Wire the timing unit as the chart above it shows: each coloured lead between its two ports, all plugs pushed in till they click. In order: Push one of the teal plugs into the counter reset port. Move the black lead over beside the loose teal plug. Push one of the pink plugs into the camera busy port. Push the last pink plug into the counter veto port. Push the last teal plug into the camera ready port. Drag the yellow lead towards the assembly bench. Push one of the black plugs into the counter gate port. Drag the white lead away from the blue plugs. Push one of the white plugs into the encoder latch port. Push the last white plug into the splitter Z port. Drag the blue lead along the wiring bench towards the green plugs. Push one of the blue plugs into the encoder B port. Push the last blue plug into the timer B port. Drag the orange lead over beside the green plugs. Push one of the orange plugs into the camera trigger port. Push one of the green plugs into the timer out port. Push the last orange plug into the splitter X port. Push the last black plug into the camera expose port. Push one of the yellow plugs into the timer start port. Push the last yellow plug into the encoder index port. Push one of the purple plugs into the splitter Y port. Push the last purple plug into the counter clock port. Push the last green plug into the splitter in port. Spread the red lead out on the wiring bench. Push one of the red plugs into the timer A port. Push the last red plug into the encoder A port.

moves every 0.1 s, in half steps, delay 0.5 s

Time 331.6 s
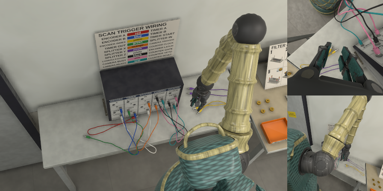C560 R590895459501600501426500567034e596718445

R502514499e483518509
R501502498e493504502
Re496500501
hold
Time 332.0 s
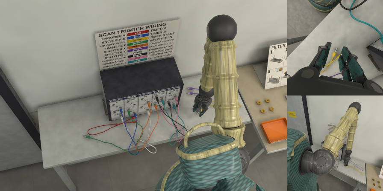C560 R595914461501600501427500569034e581736459

hold
R491518508500512500483
R485534514502522501500
R490538512500516500500
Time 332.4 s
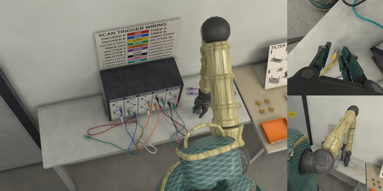C560 R595915460501600501427500569034e578739460

R497532503
R499524498
R499516498
R501510498
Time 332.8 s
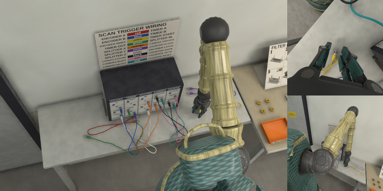C560 R594918462501600501432500573026e578740461

R500504500502500501483
hold
hold
hold
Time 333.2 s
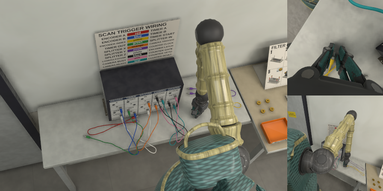C560 R593925463501600501435500576017e575748465

hold
R501492498
R501482498
R499464496
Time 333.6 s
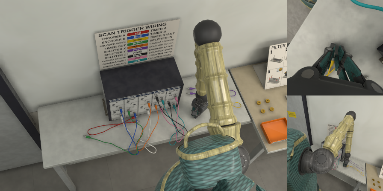C560 R593926463501600502435499576012e573750466

R497454489
R493472456498508499500
R491498428498514501500
R493526448498510501500
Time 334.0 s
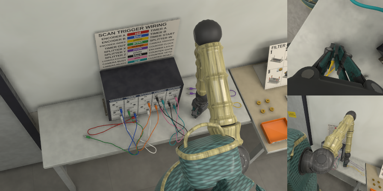C560 R593924463501600502435499576012e574748465

R496544478
R500534494
R502514501500500500510
R500502500502500501506
